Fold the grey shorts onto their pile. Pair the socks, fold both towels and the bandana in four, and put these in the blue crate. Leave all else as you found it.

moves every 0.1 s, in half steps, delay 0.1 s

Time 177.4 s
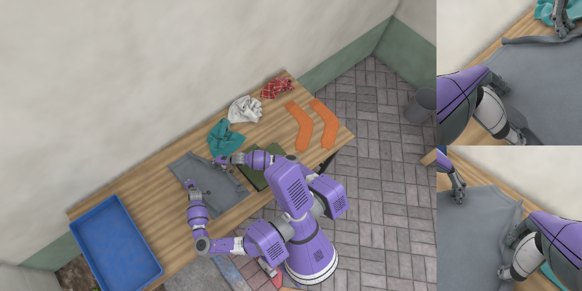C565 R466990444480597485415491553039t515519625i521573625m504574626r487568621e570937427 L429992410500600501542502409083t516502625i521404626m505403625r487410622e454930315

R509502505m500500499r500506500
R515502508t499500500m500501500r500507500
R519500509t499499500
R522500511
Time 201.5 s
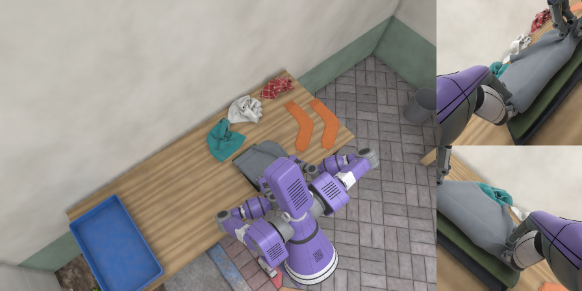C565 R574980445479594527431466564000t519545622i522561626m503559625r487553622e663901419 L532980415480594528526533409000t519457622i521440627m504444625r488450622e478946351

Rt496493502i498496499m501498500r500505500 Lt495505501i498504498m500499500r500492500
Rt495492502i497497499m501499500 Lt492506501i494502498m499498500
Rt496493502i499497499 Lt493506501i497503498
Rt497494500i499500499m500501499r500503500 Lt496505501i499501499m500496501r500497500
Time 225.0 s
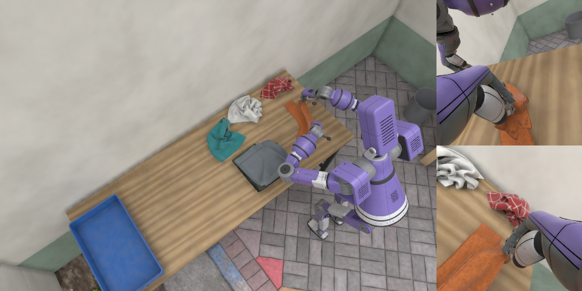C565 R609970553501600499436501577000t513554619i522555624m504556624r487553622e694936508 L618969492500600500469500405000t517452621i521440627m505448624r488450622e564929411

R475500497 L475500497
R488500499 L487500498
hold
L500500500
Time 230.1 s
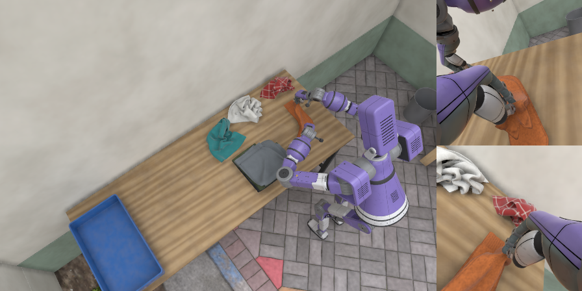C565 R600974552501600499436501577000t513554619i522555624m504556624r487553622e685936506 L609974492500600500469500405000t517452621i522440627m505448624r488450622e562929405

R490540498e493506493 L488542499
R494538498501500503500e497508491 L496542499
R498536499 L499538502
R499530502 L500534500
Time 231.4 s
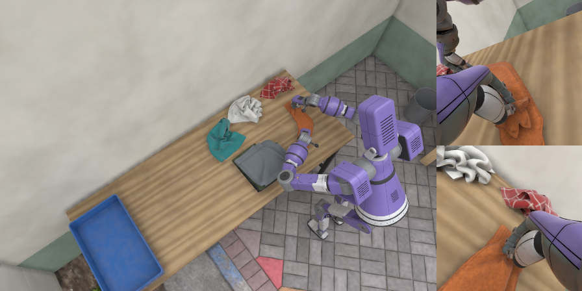C565 R597989552500600500436500577000t513554619i522555624m504556624r487553622e682939503 L606989491500600500469500405000t518452621i522440627m505448624r488450622e564933402

R494498505t503495501i499497499m500499499r500504500 L502500494t499498499i499511496m499499500r500494500
R494500505t502480505i500506501m500505501r500509500 L500500493t497514503i499499498m499491501r500492500
R494500505i500503501m500503501r500505500 L497500493t497513504i498502499m499494502
R495500507t502479504i500508501m500509501r500508500 L497498493t497520504i498496499m500488502r500491500
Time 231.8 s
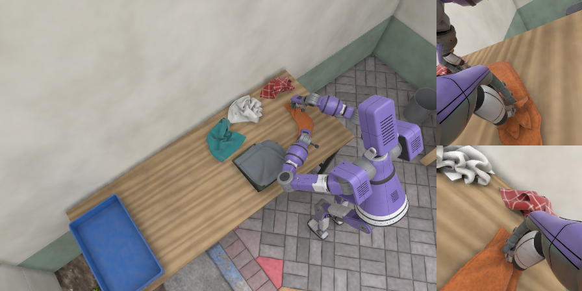C565 R596988553500600500436500577000t514544622i521557625m504558625r487559622e680938503 L606989490500600500469500405000t517458622i522441625m504444624r488444622e564933401

R495498507t500492502i500503501m500503501r500502500 L497498493t499509502i499497501m500495501r500495500
Rt500492501i500507500m500507500r500507500 L497498493t500508500i500493500m500492500r500491500
R498496503501500498500t500498500i500502500m500502500r500502500 L495498494501500498500t500500499i500499500m500500499r500498500
R499494502t500493500i500507500m500507500r500507500 L493494495t500504500i500494500m500495500r500494500
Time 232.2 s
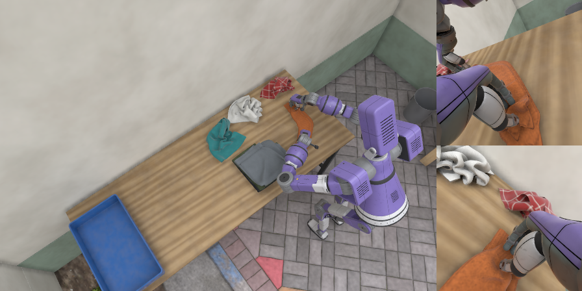C565 R595988554500600500436500577020t515529624i521564626m504565625r487565622e679937503 L606988488500600500469500405021t515471625i521436626m504435626r488436622e563933400

R500488500t500499500i500501500m500501500r500501500 L493488495t500501500i500498500m500499500r500499500
R502476501t500494500i500506500m500506500r500506500 L493476495t500507500i500493500m500493500r500493500
R503464502t500498500i500501500m500501500r500502500 L493464495t500502500i500499500m500499500r500498500
R507464505500502500500t500493500i500507500m500507500r500507500 L490460493500498500500t500506500i500494500m500494500r500493500
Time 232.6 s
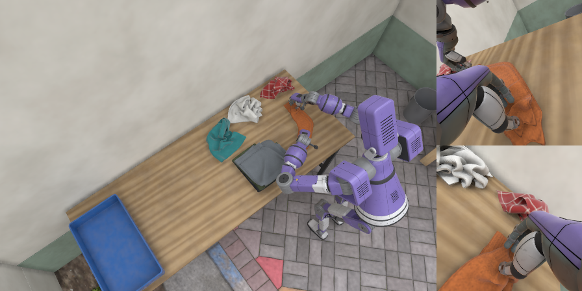C565 R596984555500600500436500577029t515525624i521569626m504569625r487569622e679936503 L604985487500600500469500405029t515475624i521431626m504431625r488431622e562932398

R509466504500504500500t500493500i500507500m500507500r500507500 L487460491500494500500t500508500i500492500m500493500r500492500
R519468501500506500500 L482462487498488499500t500507500
R532472496500508500500t500496500 L474464485498482499500i500496500
R550474491500512500500 L466464479500480500500
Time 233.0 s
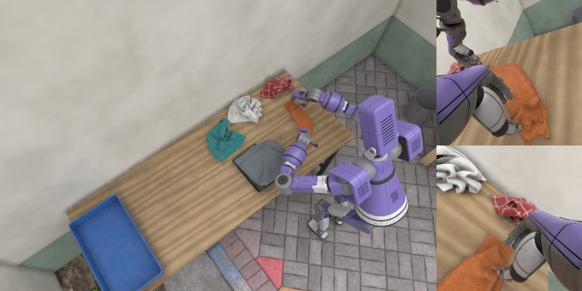C565 R599977555500600500439500579043t515518624i521576626m504577625r487577622e682935505 L601976485501600500475500403044t515482624i521423626m504424625r488423622e560928396

R558476487500512500500t500498500i500501500m500501500r500501500 L458466476499480502500t500502500i500499500m500499500
R561480486500510500500t500498500i500503500m500502500r500502500 L458470476499482502500t500503500i500498500m500497500r500498500
R556486486498508499500t500498500 L462476478500484500500
R546490490498506499500 L468482483500488500500
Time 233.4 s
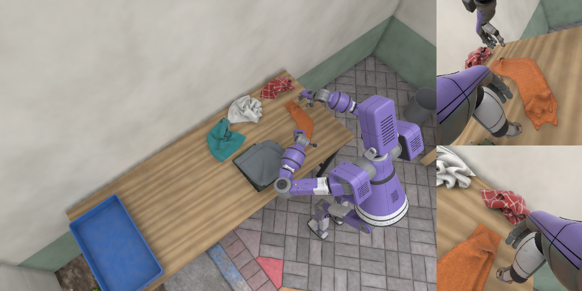C565 R611972552500600501445499584047t515516624i521578626m504578626r487578622e693938507 L592969480500600500489500401048t515485624i521422626m504422625r488421622e557924389

R535494492498504499500e534498507 L478488487500492500500
R518496495 L487494494
hold
hold
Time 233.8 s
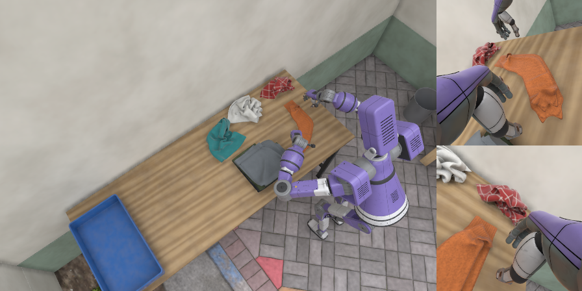C565 R617971550500600500447500585049t515515624i521579626m504579626r487579622e701938508 L588967478500600500494500400049t515486624i521421626m504421625r488420622e556922385

hold
R512498501 L508500513500498500500
R523496502500498500500 L516500526500496500500t500502500i500497500m500498500r500498500e502504536
R538492502500496500500 L525502542500496500500
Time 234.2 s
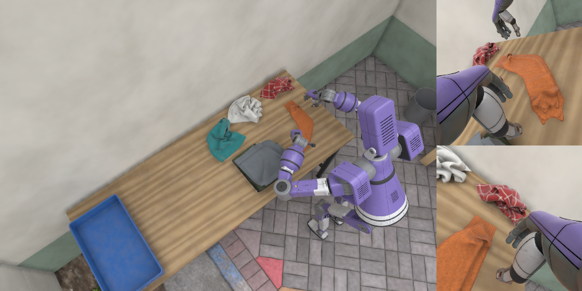C565 R619970551500600500447500585049t515515624i521579626m504579626r487579622e701938508 L589967479500600500495500400050t515486624i521421626m504420625r488420622e556922386

R548490501500496500500 L530502552500494500500i500498500
R553488500500496500500 L533504557500494500500
R558488497498496499500 L534506560499494502500t501503500i500498500m500498500r500497500
R559486495497496501500 L535506561499492502500t501504500i500496500m500496500r500496500
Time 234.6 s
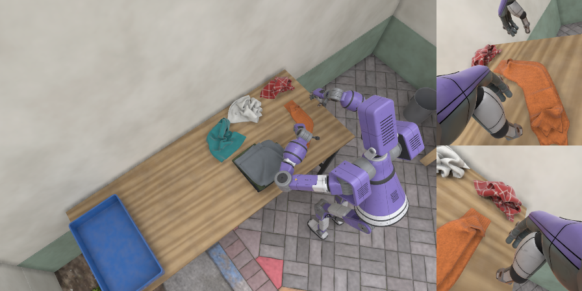C565 R629968551500600501445500583049t515515624i521579626m504579626r487579622e711938508 L596968491501600500499500400053t514487624i521419626m504419625r487419622e559925398

R559486492499496502500 L535508561502492501500
R557486491500496500500 L532510559502492501500t500502500
R557486488498494499500 L530512555500492500500t500502500i500498500m500498500r500498500
R557486488498494499500 L530512555500494500500t500504500i500497500m500496500r500496500e532504556
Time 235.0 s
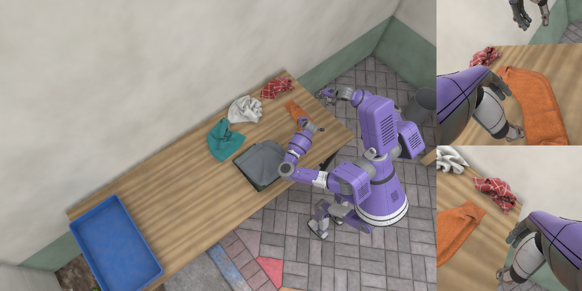C565 R642965549500600500442500581049t515515624i521579626m504579626r487579622e725935507 L603970504500600499505499400061t515491625i521415626m504415625r487415622e565929413

R558484487500494500500 L532514556502494501500i500497500e534504553
R557484481500494500500 L531520558502492501500e540508552
R560484476498492499500 L532532559500492500500
R559484478498490499500 L528542551502492501500
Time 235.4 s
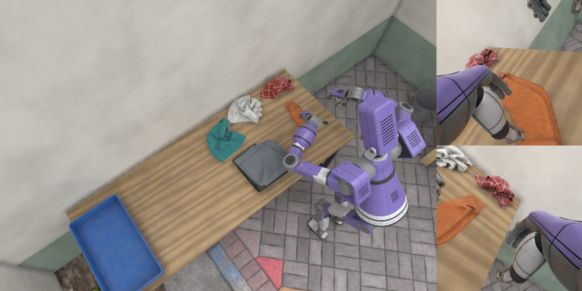C565 R654961545500600500438500578049t515515624i521579626m504579626r487579622e738930505 L610974516500600499511499401068t515494625i521412626m504411625r487411622e573930425

R553486480500490500500 L521548539502492501500
R542488485500492500500 L513548524503494499500
R531490490 L505546511
R519494496 L501538503
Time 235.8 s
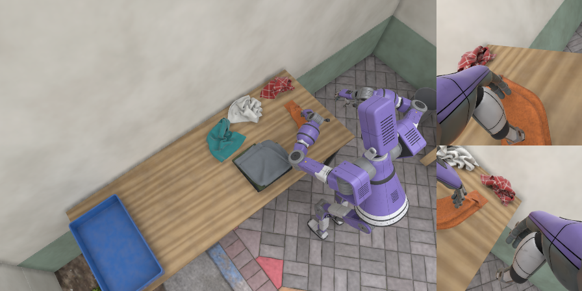C565 R665959541500600501433500574049t515515624i521579626m504579626r487579622e752920501 L614984523500600500515500401068t515495625i521412626m504411625r487411622e582934432

R512496501 L500530500500500500500
R507498500 L500516500
hold
hold
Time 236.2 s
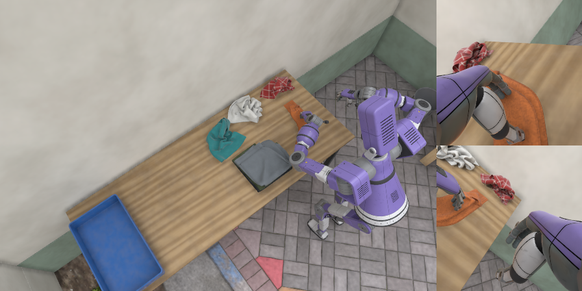C565 R667958541500600500433500574049t515515624i521579626m504579626r487579622e755916500 L614989524500600500515500401068t515495625i521412626m504411625r487411622e584937432

hold
L500502500
L500506500
L500508500
L500508500
